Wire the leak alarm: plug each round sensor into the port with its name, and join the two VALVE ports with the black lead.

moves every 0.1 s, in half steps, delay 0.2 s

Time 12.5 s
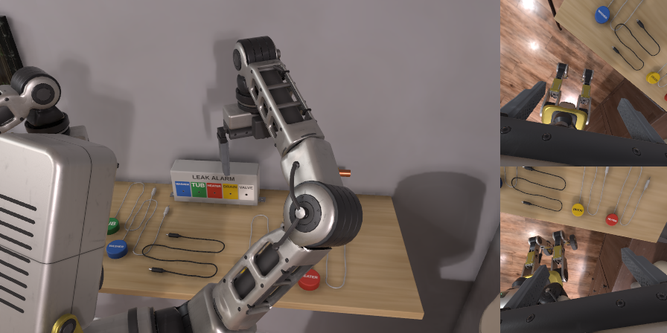C533 R500609416500600500595500531110e522588357 L410618408500600500595500531110e362586360

hold
B505500495
B518500482
B533499466
R500502506 B545498454
L502502505 B551498449
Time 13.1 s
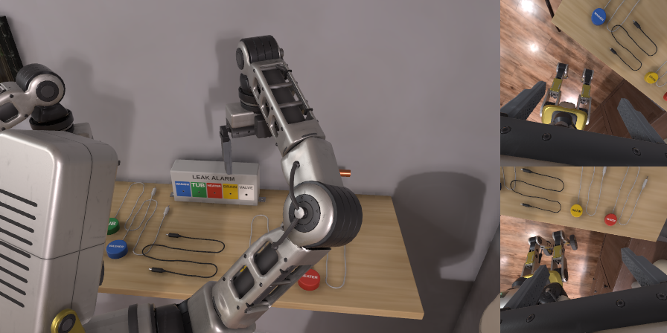C533 R502609418500600500596500527110e522588358 L412618413500600501596500527110e362586364

B549498451
B539498460
B524499475
L499498496 B509500491
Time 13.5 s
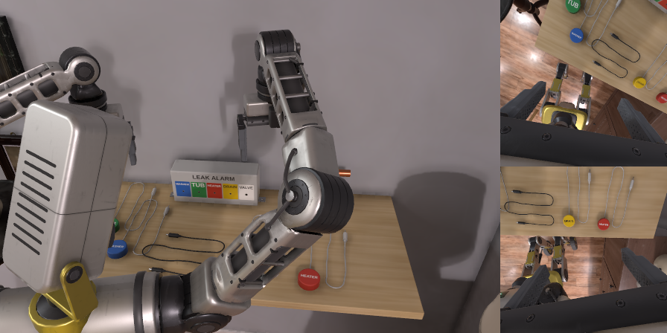C533 R510609428500600500599500513110e520588364 L420618436500600500599500513110e363586393

R498498495 L496498494
hold
hold
hold
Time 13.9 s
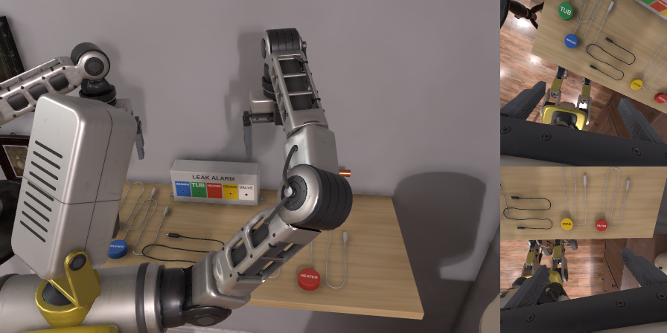C533 R511609428500600500600500510110e520588366 L422618439500600500599500510110e364586402

hold
R500500500
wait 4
R506504500500502500500
R520512498502506501500
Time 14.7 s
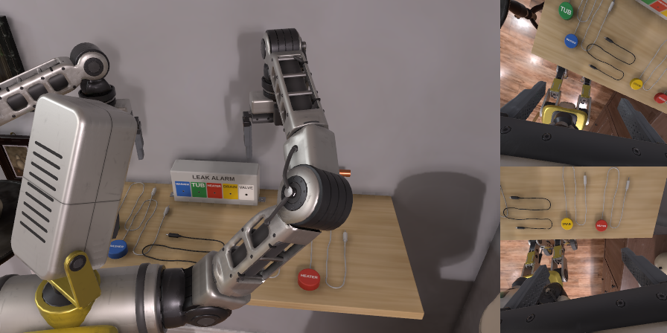C533 R512609429500600500600500510110e520588366 L422618440500600500599500510110e364586402

R537522498504510501500
R549534498504514501500e539534490
R559548499504518501500e549546492
R566562504503520503500e554556491
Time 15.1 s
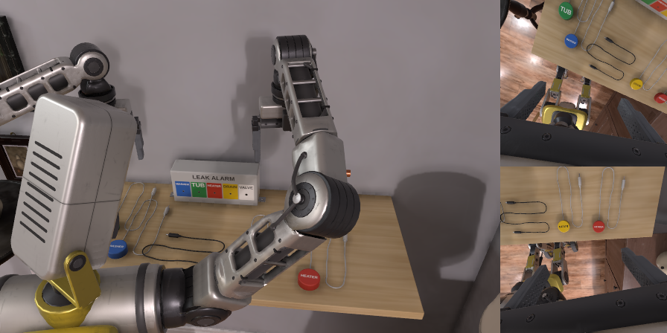C533 R517613428499600502600500504110e523591364 L422618439500600500599500510110e364586402

R567574508504518501500e557566494
R561586514504518501500e557576500
R549594523506516500500e554584508
R537598534506512500500e551590518
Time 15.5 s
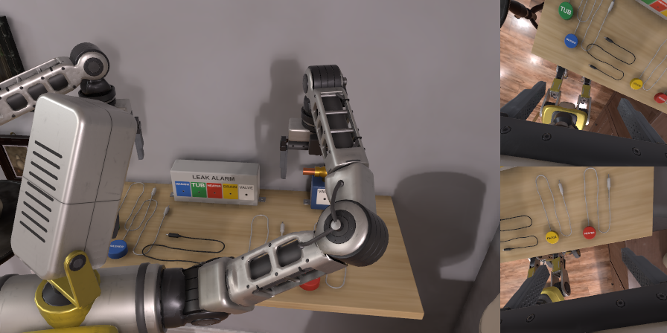C533 R533630430498600505599503488110e538607363 L422618439500600500599500510110e364586402

R520598545507508498500e545592530
R503596554510506497500e535590540
R485586562512502496500e526586547
R469572566515498494500e517580555
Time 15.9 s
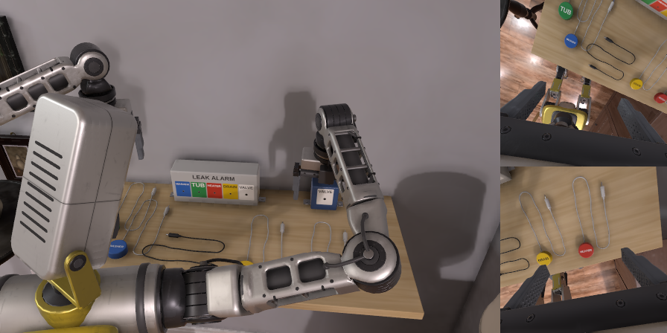C533 R538649438499599510598503482110e546623367 L422618439500600500599500510110e364586402

R458558568515496494500e510572556
R450544565516494495500e501558558
R448530560516492495500e497548552
R449520550516492495500e495540547
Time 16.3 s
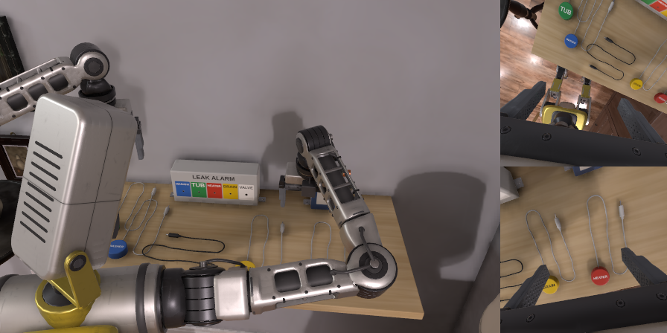C533 R529665454503597523599501484110e550643381 L422618440500600500599500510110e364586402

R456512542514494496500e495528539
R466506531511496499500e495518526
R479502518506496500500e499508515
R492500506
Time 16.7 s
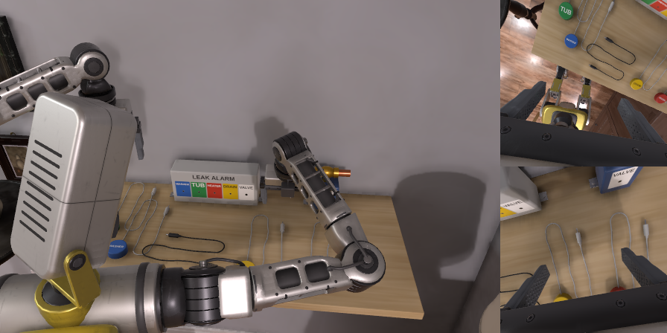C533 R519668464504594533599500489110e548650390 L422618440500600500599500510110e364586402

hold
hold
hold
R502530518500500500460
R504562537500502500460
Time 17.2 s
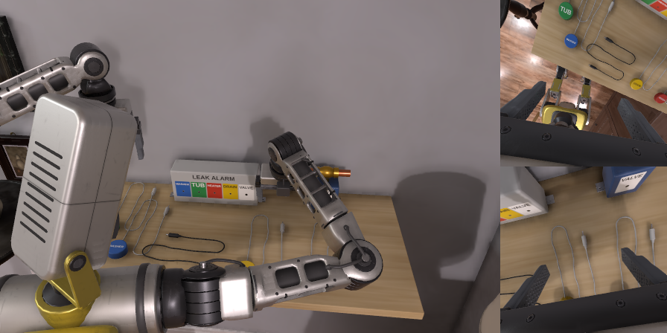C533 R518668465503594534599500490110e548651391 L422618440500600500599500510110e364586402

R505576542502502501460
R505574535502500501460
R503564522500500500460
R501550511500500500460
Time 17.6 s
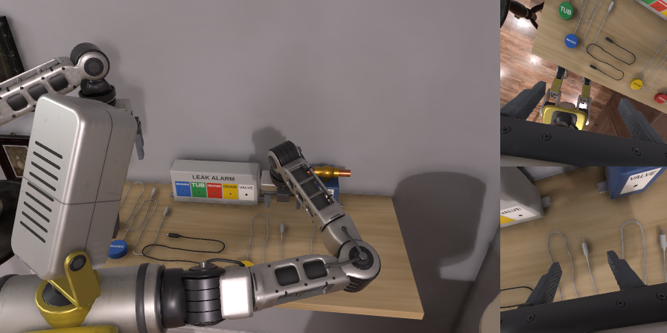C533 R519681472503594534599500489070e548654392 L422618440500600500599500510110e364586402

R501526504502500501460
R500508500502500501468
R500500500
hold
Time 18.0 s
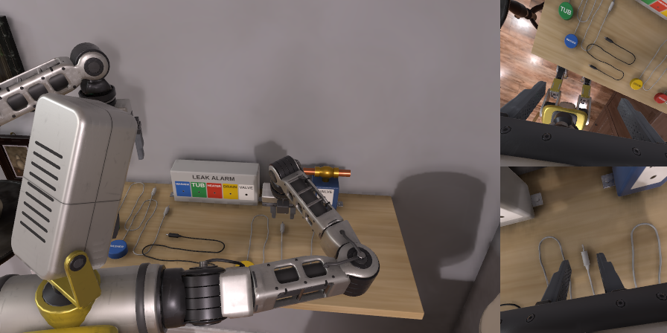C533 R519690474503594534599501489030e548654392 L422618440500600500599500510110e364586402

hold
hold
R500522500498498499500
R500546500
R500552500500498500500
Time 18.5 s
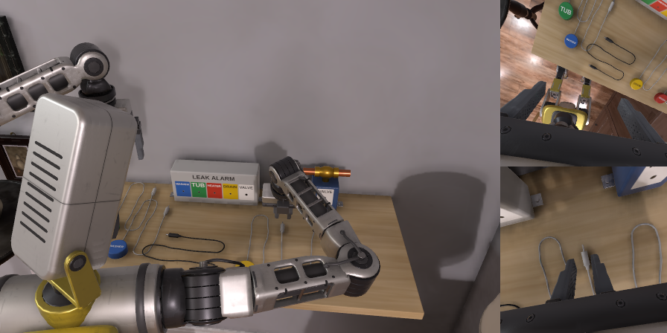C533 R519690474503594534599501489023e548654392 L422618440500600500599500510110e364586402

R501542498
R500530500
R500522500
R500512500
